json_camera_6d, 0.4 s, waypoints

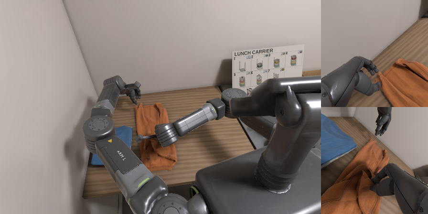R 1 162 870, 4 69 72, -15 -71 69, 0, tips 14 39 125, 22 48 125, 7 48 126, -10 43 56, -22 42 51. L -131 -40 1025, 23 70 68, -17 72 -68, 28, tips 15 -26 124, 24 -68 125, 6 -68 125, -9 -40 66, -21 -39 60. Base. Camera 764, -4 -72 -69
{"right": {"position": [0.001, 0.162, 0.870], "rotation": [-0.988, 0.136, -0.070, -0.146, -0.707, 0.692], "gripper": 0.000, "thumb": [0.014, 0.039, 0.125], "index": [0.022, 0.048, 0.125], "middle": [0.007, 0.048, 0.126], "ring": [-0.010, 0.043, 0.056], "little": [-0.022, 0.042, 0.051]}, "left": {"position": [-0.131, -0.040, 1.025], "rotation": [0.958, -0.044, -0.282, -0.167, 0.716, -0.678], "gripper": 0.028, "thumb": [0.015, -0.026, 0.124], "index": [0.024, -0.068, 0.125], "middle": [0.006, -0.068, 0.125], "ring": [-0.009, -0.040, 0.066], "little": [-0.021, -0.039, 0.060]}, "base": [0.000, 0.000, 0.000]}

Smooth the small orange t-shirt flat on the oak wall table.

{"right": {"position": [-0.007, 0.158, 0.866], "rotation": [-0.989, 0.118, -0.086, -0.144, -0.708, 0.692], "gripper": 0.000, "thumb": [0.018, 0.064, 0.115], "index": [0.020, 0.037, 0.120], "middle": [0.005, 0.037, 0.120], "ring": [-0.010, 0.043, 0.056], "little": [-0.022, 0.042, 0.051]}, "left": {"position": [-0.131, -0.041, 1.026], "rotation": [0.958, -0.044, -0.282, -0.167, 0.716, -0.678], "gripper": 0.027, "thumb": [0.015, -0.026, 0.124], "index": [0.024, -0.068, 0.125], "middle": [0.006, -0.068, 0.125], "ring": [-0.010, -0.041, 0.066], "little": [-0.021, -0.039, 0.060]}, "base": [0.000, 0.000, 0.000]}
